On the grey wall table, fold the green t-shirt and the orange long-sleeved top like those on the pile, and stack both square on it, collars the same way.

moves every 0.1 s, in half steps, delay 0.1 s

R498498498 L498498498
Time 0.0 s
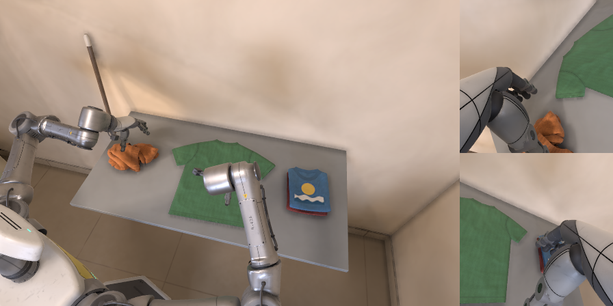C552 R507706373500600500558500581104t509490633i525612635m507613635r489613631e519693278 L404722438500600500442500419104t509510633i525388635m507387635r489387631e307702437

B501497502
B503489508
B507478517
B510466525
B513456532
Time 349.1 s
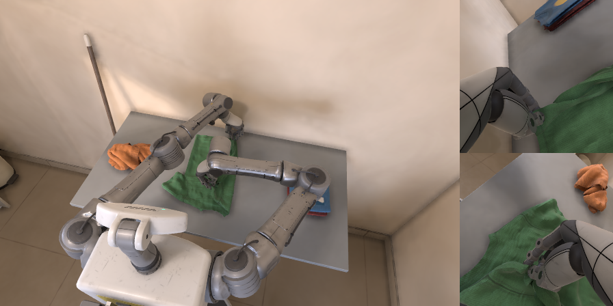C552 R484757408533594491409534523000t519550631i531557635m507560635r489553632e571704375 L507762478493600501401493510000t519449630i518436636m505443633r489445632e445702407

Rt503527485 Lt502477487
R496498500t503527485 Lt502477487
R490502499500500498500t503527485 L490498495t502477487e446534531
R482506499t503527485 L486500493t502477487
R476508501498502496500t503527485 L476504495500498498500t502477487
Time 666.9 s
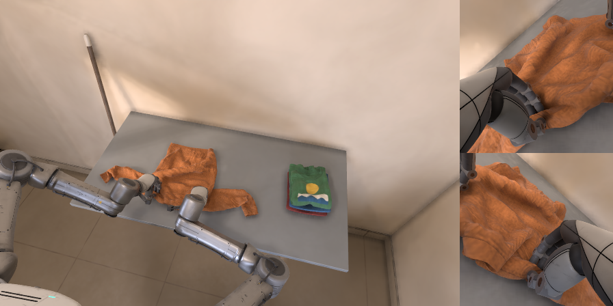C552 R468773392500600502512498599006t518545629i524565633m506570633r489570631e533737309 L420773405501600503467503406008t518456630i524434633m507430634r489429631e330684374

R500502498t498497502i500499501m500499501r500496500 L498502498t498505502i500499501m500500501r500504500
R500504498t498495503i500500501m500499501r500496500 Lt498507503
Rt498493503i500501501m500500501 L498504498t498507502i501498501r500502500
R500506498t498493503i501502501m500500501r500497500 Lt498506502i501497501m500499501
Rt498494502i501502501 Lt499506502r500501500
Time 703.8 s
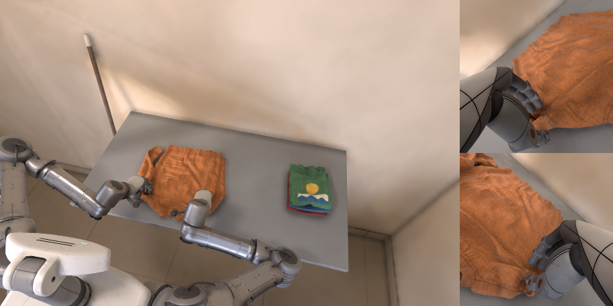C552 R473765384500600503512497599021t516533633i525569635m506571634r489571631e546743319 L412765399502600503467503406037t514476634i525422636m507422635r489422631e320687392

R539456518500488500500 L468452526500510502500e456438469
R549458523500484500500 L462454534500512500500e444448461
R551456523498484500500 L460452534498512500500
R551456523498486500500 L460454534498510502500
R551456525500486500500 L460454534500510500500
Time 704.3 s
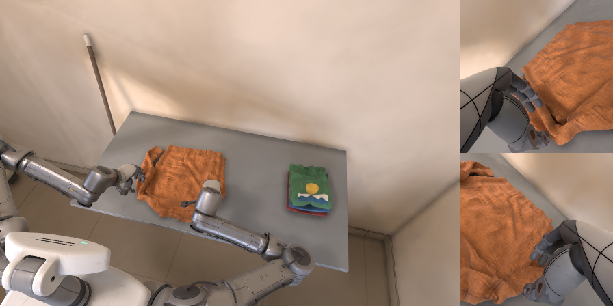C552 R484753390500600502501498600040t514523634i525579636m506579635r489579631e556728315 L403752406501600502459502409040t514478634i525421636m507421635r489420631e307669382

R551456525500486500500 L460454536500510500500
R549456525500486500500 L460454534498512500500
R549456523500486500500 L462452534498512502500
R551456523500484500500 L462452534500510502500
R551458523500484500500 L460454534500510502500
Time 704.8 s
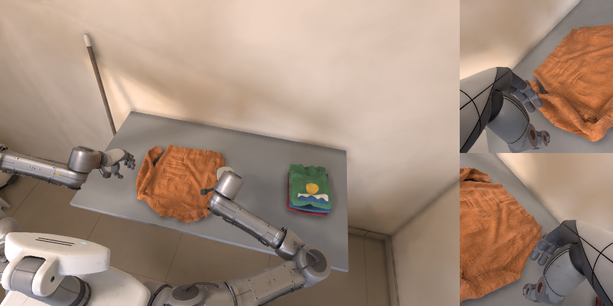C552 R497742397500600501488499599040t514522634i525579636m506579635r489579631e562715310 L393740416500600501450501414040t514478634i525421636m507421635r489420631e296660370

R545462521500488500500 L464458530500510500500
R527476512500494500500 L477474519
R508488504
R500498500
R500500498500500498500
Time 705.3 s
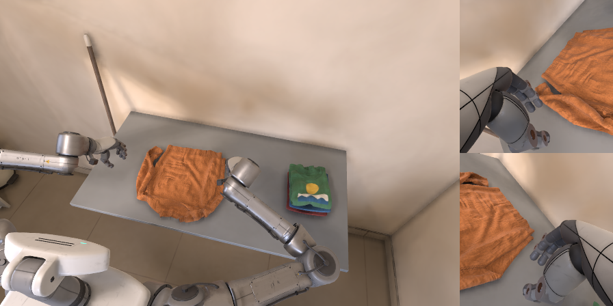C552 R505736401500600501480499598040t514522634i525579636m506579635r489579631e564710309 L386733421500600500445501416040t514478634i525421636m507421635r489420631e293657365

hold
R494500496 L504500494t500499500r500501500
R480508493500502502500 L517508487500498500500
R467516490500504502500t500502500i500499500r500499500 L531518480t500498500i500502500e523504525
R461520488500506502500t500501500m500499500 L538524474498496498500t500499500i500501500m500501500r500501500e526508530
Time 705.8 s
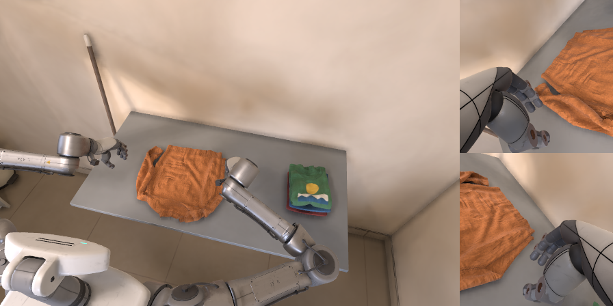C552 R503736400500600501480499598040t514522634i525579636m506579635r489579631e563711309 L388734420500600501446501416040t514477634i525421636m507421635r489421631e294658366

R459518488500506502500 L540524474498496498500m499500500r500501500e530512534
R459518486500506502500i500499500r500499500 L540522474498496498500m500501500e528512534
R459520486500506502500t500501500i500499500m500498500r500499500 L538522474500496498500t500499500i500501500m500502500r500501500
R459520488500506502500t500504500i500497500m500499500r500499500 L538522472500496498500t500496500i500503500m500501500
R459518488500506502500t500501500i500499500m500498500r500499500 L540522474498496498500t500499500i500501500m500501500r500501500
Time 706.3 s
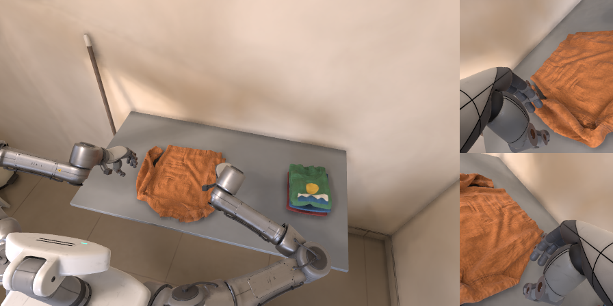C552 R493742397498600501486499599038t514524634i525577636m506578635r489578631e560718314 L398740414502600499449500414038t514476634i525422636m507422635r489422631e301661374

R457518487500506502500t500503500i500498500r500499500 L539522476498496498500t500497500i500502500m500501500r500501500
R459520488500506502500t500499500m500499500r500499500 L538524474498496498500t500501500i501500500r500501500
R459518488500506502500t500501500i500499500r500499500 L538522474500496498500t500500501m500501500r500501500
R459518488500506502500r500499500 L540522474500496498500t500500501i500501500m500501500r500501500
R459518488500506502500m500499500r500499500 L540522474500496498500t500499500m500501500r500501500e544520533
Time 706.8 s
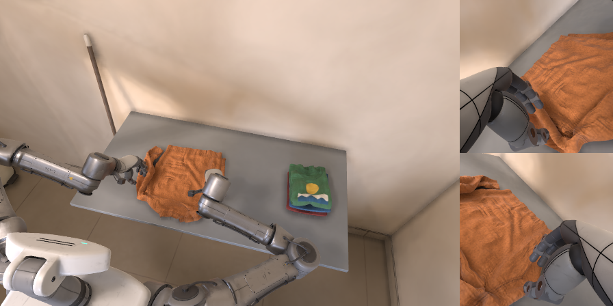C552 R481748394496600501492499600033t515526634i525575636m506576635r489576631e554726321 L410747407503600499452500412034t514474635i525425636m507424635r489423631e312667385

R461520488500506502500m500499500r500499500 L538524474498496498500m500501500r500501500e542520531
R461524490502506502500 L531524478500496498500e539524526
R462526492502508502500i500499500r500499500 L527528484502494498500m500501500r500501500e537530524
R462528492502508502500m500499500 L525530485502494498500
R464528494502508500500m500499500 L525528485502494496500
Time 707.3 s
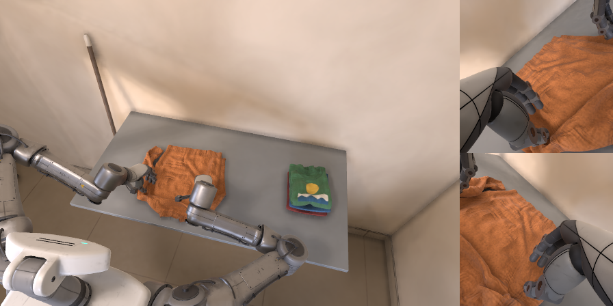C552 R471754392494600502499498600032t515526634i525574636m506575635r489575631e547735325 L419754402505600499456501410031t515473634i525426636m507425635r489425631e323674392

R464528494502508500500t500501500 L523526483502494496500
R464530492502508502500 L523528483502494498500
R464530492502508502500 L525528483502494498500
R468528494504508500500 L523530485
R480530497502504500500 L513532491500498498500
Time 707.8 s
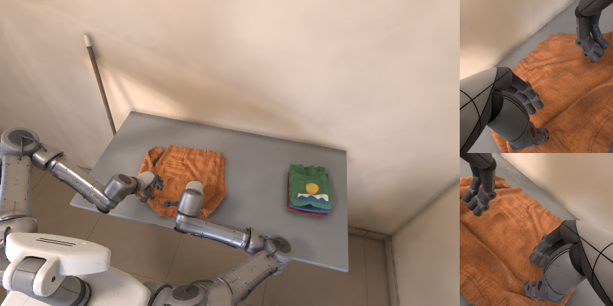C552 R462762391494600504506497600031t515527634i525574636m506574635r489575631e540742328 L425761399507600501461503408031t515473634i525426636m507426635r489425631e330682395

R492532498e497514490 L502532496e510526505
R498534498e503510484 L500532498
R500530498 L500528498
R500516498 L498518498
hold
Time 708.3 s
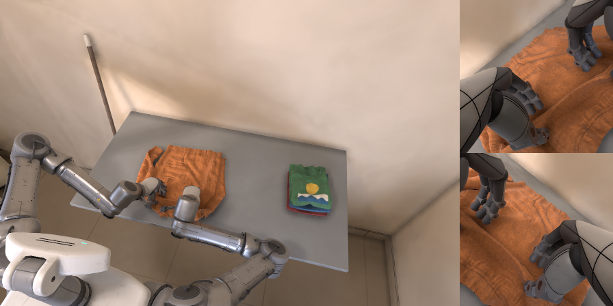C552 R460771391494600504507496600031t515527634i525574636m506574635r489575631e538747326 L427770398508600501462504408031t515473634i525426636m507426635r489425631e333690397

R500498498
L500498498
hold
R500500498 L500500498
R498502498
R498502498
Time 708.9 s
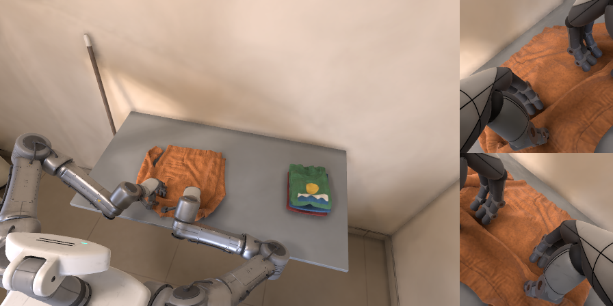C552 R460771391494600504507496600031t515527634i525574636m506574635r489575631e538748325 L427771398508600501462504408031t515473634i525426636m507426635r489425631e333690397

R498502498 L500500498
hold
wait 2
R500500498 L498500498
R500502498
L500500498
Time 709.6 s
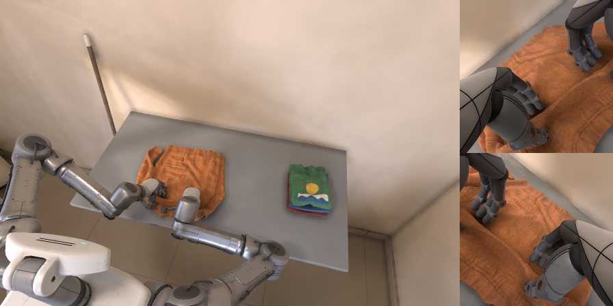C552 R460772391494600504507496600031t515527634i525574636m506574635r489575631e537748325 L426771398508600501462504408031t515473634i525426636m507426635r489425631e332690397

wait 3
Rt500498500i500502500m500501500r500501500 Lt500501500i500499500m500499500r500499500
L498500498
R498500496t500497500m500502500r500502500 L498502496t500501500m500498500
R498502494t499496500i500502500m500503500r500502500 L498504494t500502500i500498500m500498500r500498500
R498502494i500501500m500502500 L498504494i500499500m500499500r500499500
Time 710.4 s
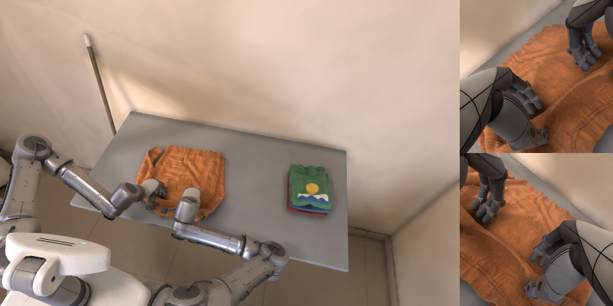C552 R459772390494600504507496600033t515526634i525576636m506575635r489576631e537748325 L426772398508600501462504408033t515474634i525425636m507424635r489424631e333691397

R500502494t499494500i500503500m500503500r500503500 L498502494t499505500i500497500m500497500r500497500
R500502494i500502500m500502500r500502500 L498502494t499504500i500499500m500499500r500499500
R500502494t499492501i500504500m500504500r500503500 L498502494t499508500i500496500m500496500r500496500
R498502494i500502500m500502500 L498502494t499506500i500499500m500499500r500499500
R498502494t498490501i500503500m500504500r500504500 L498502494t498509500i500496500m500496500r500496500
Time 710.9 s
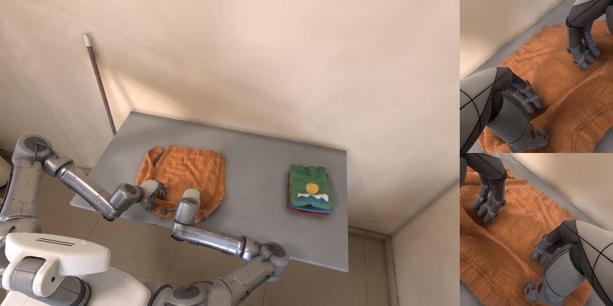C552 R459772389494600504508496600042t514522634i525580636m506580635r489580631e538748324 L426772397508600501462504408041t514477634i525421636m507420635r489420631e332691397

R498504494t499492500i500501500m500501500r500502500 L496502494t499506500i500499499m500499500r500499500
R500504492t498490500i500503500m500504500r500504500 L496502494t498509500i500496500m500496500r500496500
Ri500503500 L498504494t499508500i500497500r500497500
R498502494t499492500r500502500 L498504494t499507501
Lt499506501
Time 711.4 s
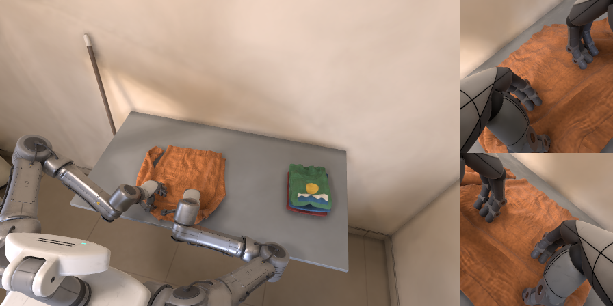C552 R459772388494600504508496600052t513516634i525584636m506584635r489585631e538749324 L426772396508600501462504408051t513484633i525417636m507417635r489416631e332692397

hold
Lt499504501
R500502498t500503500i500498500m500499500r500497500
Rt501509500i500495500m500498500r500494500
Rt501514499i500493499m500497500 Lt499503500
R500500498t501516498i499492498m500496499r500496500 L498502498t500501500i500502500m500501500r500501500
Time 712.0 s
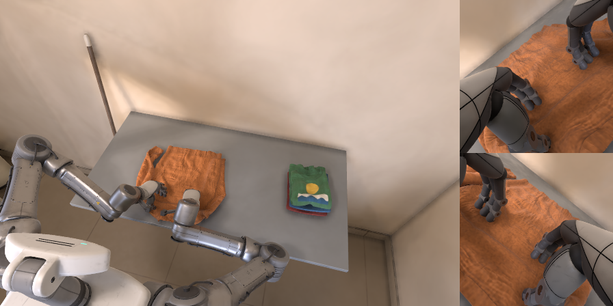C552 R459772388494600504508496600048t513518634i525581636m506583635r489581631e538749324 L426772396508600500462503408051t513484634i525416636m507416635r489416631e332691397

R500484498t501514498i499492499m500494499r500496500 L498486498t500496500r500503500
R498464498t500506499i500495500r500495500 L498466498502500500500t501486498i499508499m500504499r500506500
R498450498t498491502i501506502m500501501r500503500 L500452496t502473494i499514497m500508498r500506500
R500450498502498500500t498489502i501507501m500502501r500504500 L502450498t502471492i499517496m500510498r500506500
R508460496500488498500 L511458515500508502500t499507501i501496501m500500501r500499500e498456498
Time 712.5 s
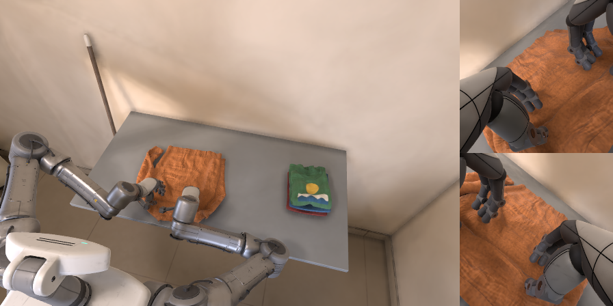C552 R459764388493600505507496600038t514525634i525578636m506579635r489579631e538746327 L426764396508600501462504408017t517461630i524431633m507424634r489423631e331686396

R516472495498476496500t500498500i500501500 L520468533500516504500t497517504i501491503m500497502r500498500e502452498
R520478493498470496500 L528472542502520504500e506458498
R522478493498468496500t500501500i500499500m500499500r500499500 L528472542502520504500t499506501m500499500
R520476495498468496500 L528472540502520504500
R520476495500468496500t500501500i500498500r500498500 L526470542502518504500i500501499m500501500r500501500
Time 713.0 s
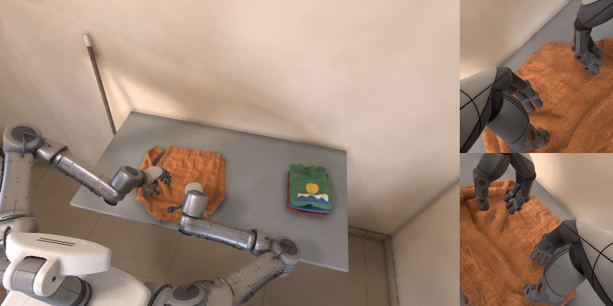C552 R464758387496600502484497599040t514523634i525579636m506579635r489580631e545737325 L431757405504600500448502414039t514477634i525422636m507421635r489421631e333677396

R520476493500468498500t500504500i500497500 L526470542502518502500
R520478493498470498500t500501500i500499500m500499500 L526472540500520502500t500499500
R518476493498470496500t500503500i500498500 L526472540500520504500t500497500i500502500r500501500e524462497
R518478495498470496500t500499500i499500500m500499500r500499500 L526474540502520504500t500493499i500504500m500501499r500501500
R512484493500472498500i500499500m500499500 L526480534500522504500t500501500i500499500m500501500
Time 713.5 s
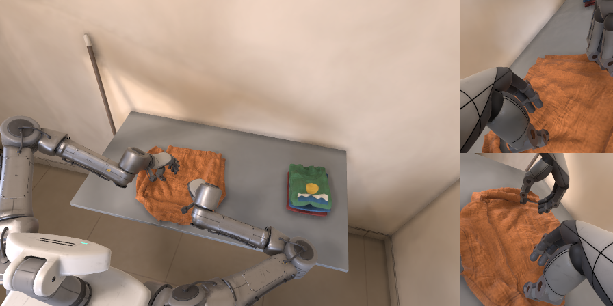C552 R470752386500600501457499590036t514525634i525576636m506578635r489578631e554726320 L438750417500600500434500425036t514475634i525424635m507422635r489422631e337668395

R504492492500476500500t500499500 L526490528498526504500t500496500i500501500m500503500r500501500
R498494492500478500500 L527494526500528504500t499503501i500498501m500501501
R498496492500478500500t500501500m500499500 L527494526500528504500
R498496492500476500500 L525494525498528504500t500502500
R498494492500476500500r500499500 L527494524498528504500i500501500r500501500
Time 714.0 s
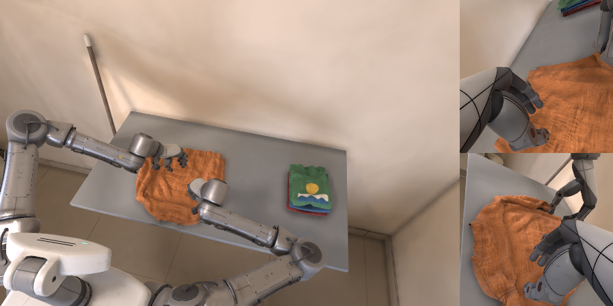C552 R471751384500600501438499578035t514525634i525576636m506576635r489577631e558720316 L446748424496600499418496443035t514475634i525423636m507424636r489423631e345661395

R499494490500478500500 L527494524498528504500
R499496490500478500500t500501500 L527494526500528506500e562474496
R498496492500476500500 L527492526500528506500e558488499
R498494492498476500500i500499500m500499500 L527494526500528504500m500501500e544516507
R498494492498478500500 L525496523498528504500
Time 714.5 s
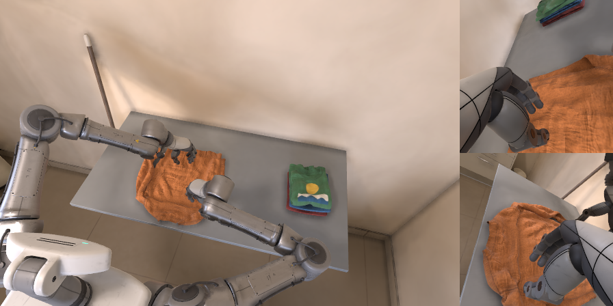C552 R471750382500600501422500563034t514526634i525576636m506576635r489576631e560715315 L453747432491600498406491466034t514474634i525424636m507424636r489424631e359655394

R496494492500478500500r500499500 L525496523498528506500i500501500r500501500
R496494492500478500500 L525494523498528506500t500499501
R498496492500478500500 L523496519500528504500
R498496494 L513496511500518502500t500499500
R498498496500496500500
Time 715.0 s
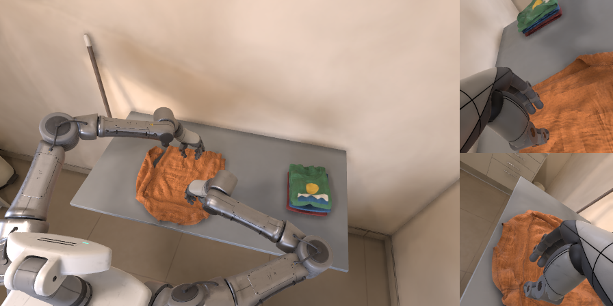C552 R471749381500600501411500546033t515526634i525575635m506575635r489575631e561711315 L460747438486599499401486491033t515474635i525425636m507425636r489425631e368667398

hold
R496498498 L496498498
hold
hold
hold
R496498500 L496498500
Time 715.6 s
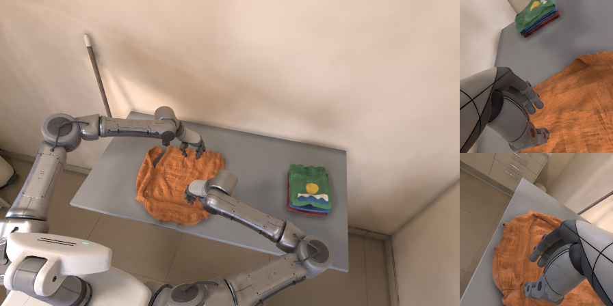C552 R471749381500600500411500546033t515526634i525575635m506575635r489575631e561711315 L460747438486599499401486491032t515473634i525425636m507425636r489425631e368668398

hold
hold
hold
B503496500
B510486500
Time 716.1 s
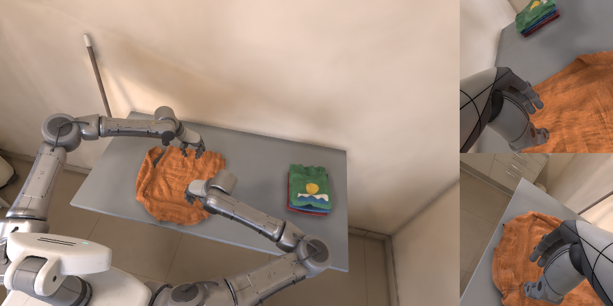C552 R471749381500600500411500546033t515526634i525575635m506575635r489575631e561711316 L460746439486599499401486491032t515473634i525425636m507425636r489425631e368668398

B519474501
B526465502
B527464501
B521471500
B511484500
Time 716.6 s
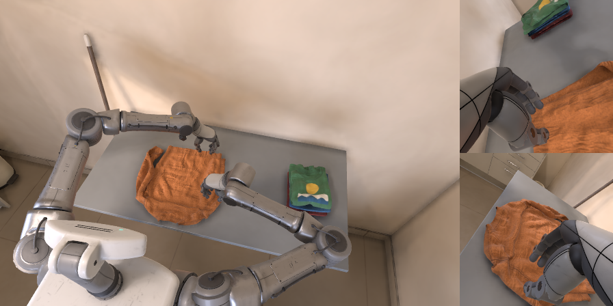C552 R490750390499600500411499546033t515526634i525575635m506575635r489575631e579711324 L479748447485599499401485491032t515473634i525425636m507425636r489425631e386668406

hold
hold
hold
hold
hold
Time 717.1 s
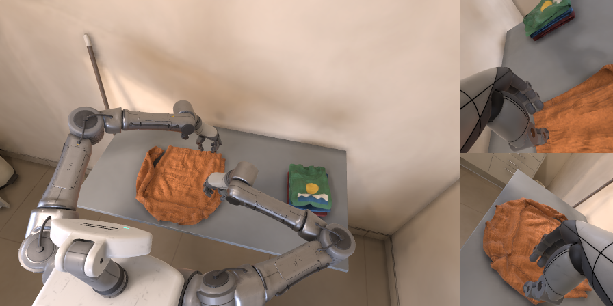C552 R489749389500600501411500546033t515526634i525575635m506575635r489575631e580711324 L478746447486599499401486491032t515473634i525425636m507425636r489425631e387668406

hold
L496496496
hold
hold
hold
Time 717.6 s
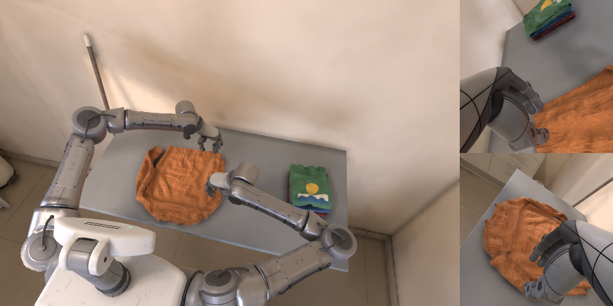C552 R490749389500600501411500546033t515526634i525575635m506575635r489575631e580711324 L479746447486599499401486491032t515473634i525425636m507425636r489425631e387668406

R494508496 L508510500500504496500t500501500i500499500m500499500r500499500
R488514491502502502500t500501500m500499500 L516518503500510492500r500498500
R486518491502504502500t500504499i500497499 L518524503499512490500t500502500i500498500m500498500
R486520491502504502500t500501500i500499500 L518524503499512490500
R486520491502502502500 L518524503501512490500t500502500i500498500m500498500r500498500
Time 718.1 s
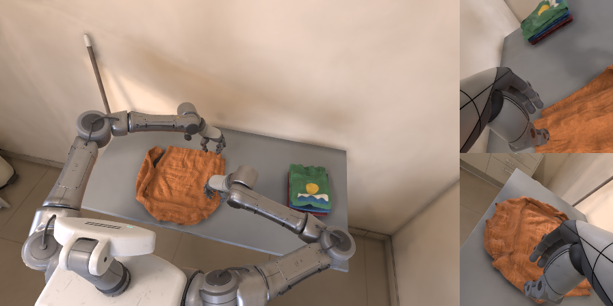C552 R488752388499600501412499547030t515528634i525573635m506574635r489575631e580714324 L483750448491600499400491498035t514475634i525424636m507423636r489423631e388673407

R486518491502502504500r500499500 L518524505501512490500m500499500r500499500
R486518491500504504500 L518522505501510490500t500502500i500498500m500498500r500498500
R486518491500504502500 L518524503501512490500t500501500m500499499
R486520491502502502500 L518522503501512490500t500503500i500498499m500498499r500498500
R486520491502502502500 L518524503499510490500i500498500m500498500r500498500
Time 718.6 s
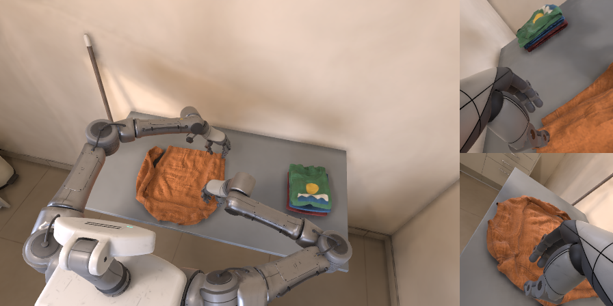C552 R485758386496600502413495550031t515527634i525574635m506574635r489574631e579721322 L489758450501600500400501510040t514477634i525421636m507421635r489421631e392687408

R488522491502502502500 L516526503500508494500
R488526493502502504500 L512526503500506500500
R490528493504502504500 L510526503500506502500
R490528493504504504500 L510526503502504502500e541522492
R492526494502502502500 L506526502502502502500
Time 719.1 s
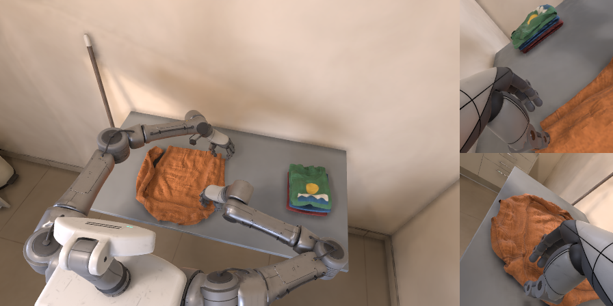C552 R483764385493600504414492551031t515527634i525574635m506574635r489574631e578726319 L493764451502600499401502515043t514479634i525419636m507419635r489419631e398694407

R496522498 L500522500
R498522498 L496522496500500502500
R498520500 L496518498502500502500
R498512498 L498510498
hold
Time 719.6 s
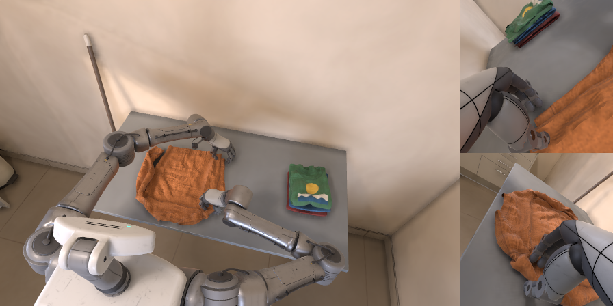C552 R482771384492600504415491552031t515527634i525574635m506574635r489574631e577731317 L494771451500600500401500516043t514479634i525419636m507419635r489419631e402698406

hold
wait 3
L496496496
hold
hold
hold
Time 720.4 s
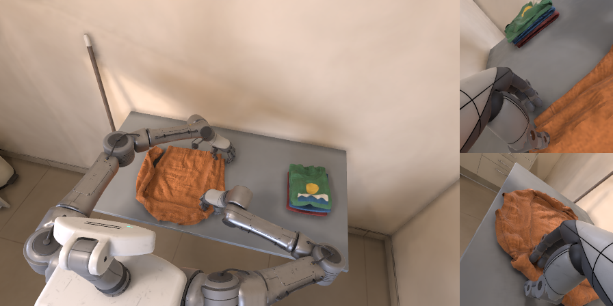C552 R482771384492600505415491552031t515527634i525574635m506574635r489574631e577731317 L493771451500600500401500516043t514479634i525419636m507419635r489419631e402698406

L498500498
R496502500 L498502498
L496504498
R498504498
R498502498
R498502498 L498500496
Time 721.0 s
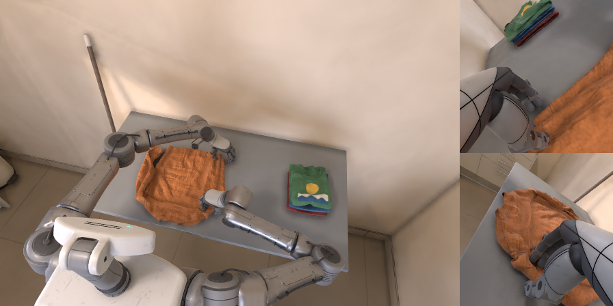C552 R482771384492600504415491552031t515527634i525574635m506574635r489574631e577732317 L493772451500600500401500516043t514479634i525419636m507419635r489419631e402698406

R496502500
R496504500 L498502498
R498504498
R498504498t500501500 L496502498
hold
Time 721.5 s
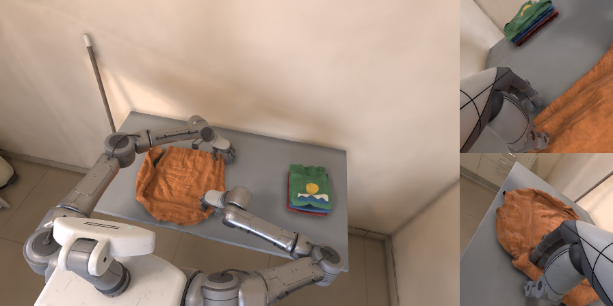C552 R482772384493600505415491552031t515527634i525574635m506574635r489574631e576732317 L493772451500600500401500516043t514479634i525419636m507419635r489419631e402699406

hold
Lt500500501
hold
Rm500500501
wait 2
L498502496500500504500
L500504496501500510500
L500502498501500512500t500501500
Lt500500499
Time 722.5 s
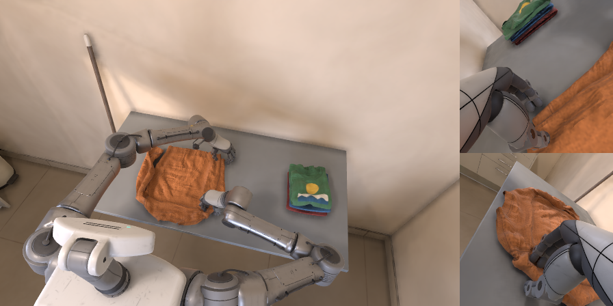C552 R482772384493600505415491552031t515527634i525574635m506574636r489574631e576732317 L494772451495600501401495516043t514479635i525419636m507419635r489419631e406698405

R496504500t500501500i500499500m500499500r500498500 L496502498t500498500i500503500m500502500r500502500
Rt500505499i500497499m500497499r500494500 L494504498t500498500
R494504500t501512497i499493498m500495498r500494500 L492504500t501496500i500505500m500504500r500503500
Rt502522494i499489497m500493498 L490504499t500495499i500504499m500502499r500505500
R496502502t502521493i499488497m500494498r500498500 L490504499t501486497i499510498m500504499r500506500
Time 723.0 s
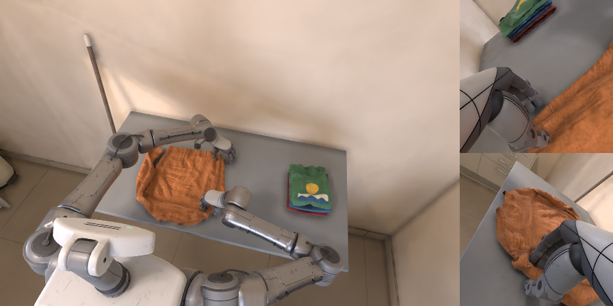C552 R482772385493600505415491552020t516534632i524569634m506571634r489569631e576733317 L493772451494600501401494516039t514476634i525420636m507422635r489422631e405698405

R496502502t502524490i499485495m500492497r500498500 Lt502477494i499515497m500507498r500506500
R496502500t501518492i499487496m500493498r500497500 L492502500t502477493i499514497
R496502500t500513495i498489497r500497500 L492500498t502472489i499517495m499510497r500503500
R496502500t500514494m500494499r500497500 L492500498t501480492i499513496m499509498r500504500
R494504500t500513495r500497500 L492500500t500487495i499510497m500506499r500504500
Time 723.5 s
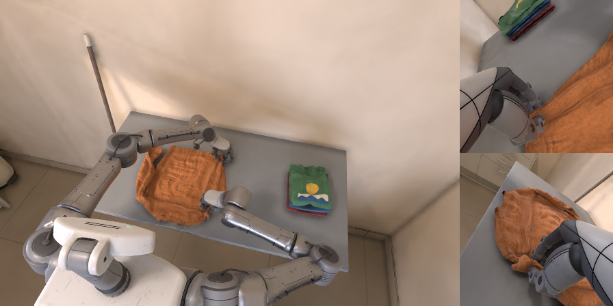C552 R481773385492600505415491552001t518547629i525563633m506565633r489565631e576733317 L492773451493600501402493516004t518453628i524435633m507430633r489428631e404698406

Rt500512496m500495499r500497500 L492502500t500486494i498512496m500506499r500505500
R496504500t500511496i500491497 L492502500t500489496i498511497r500505500
R496506500t500513495i499489497m500495499r500498500 L492504500t500489496m500505499
R496506500t500513495r500498500 L492506500t500490496r500503500
R496504500t501518492i498486495m500493498 L490506499t501484493i499515495m500507498r500502500
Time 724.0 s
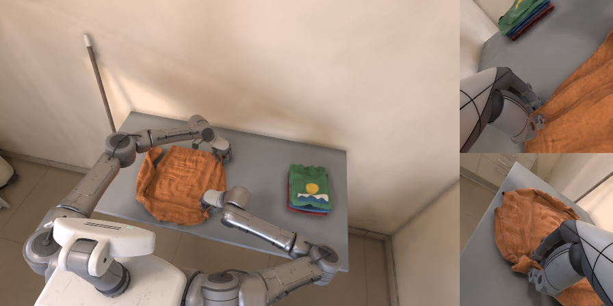C552 R481773385492600505415491552001t518546630i524562634m506563634r489562631e575734318 L491773451494600501402494516001t518452630i524435634m506435633r489436631e403698406

R494506502t501519492r500498500 L490506501t501484493
Rt502523489i499484493m499492497 L490506501t501481491i498517494m500508498r500501500
R496504500t502523489 L490508499t502479489i498518493m500508497r500502500
R496504500t502524488i498483493m499491497r500499500 L490508499t502479489i498519493m499509497
Rt502525488 L488508499t502478489i498519493
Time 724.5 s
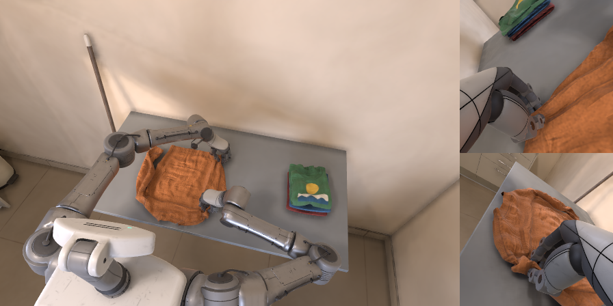C552 R480772386492600505415491552000t518546631i525562634m506562634r489559631e575734319 L490773452494600501401494516000t519452630i525435634m507436634r489438631e402698406

R496506502t502525488i497483493r500499500 Lt502478489
R496506502t503526487i497482492m500491496r500499500 L488506499t502477489i497519493m500509497r500501500
R496504502t503526487r500499500 Lt502477488i497520492m500509496
Rt503526487r500499500 Lt502477488m500510496r500502500
Rt503526487 Lt502476488i497521492
